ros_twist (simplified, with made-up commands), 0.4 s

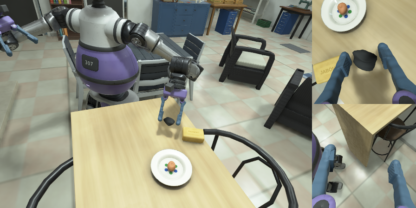R 448 -81 227, -3 78 -63, 98 -12 -18, 100. L 407 574 79, 59 11 -80, 19 -98 1, 53. Camera 920 694 552, -74 -26 -61, -40 91 9

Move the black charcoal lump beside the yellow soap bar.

right_twist: {linear: {x: 0.000, y: 0.000, z: 0.000}, angular: {x: 0.00, y: 0.00, z: 0.00}}
right_gripper: {position: 0.100}
left_twist: {linear: {x: -0.035, y: 0.149, z: -0.013}, angular: {x: -0.01, y: 0.00, z: 0.21}}
left_gripper: {position: 0.040}
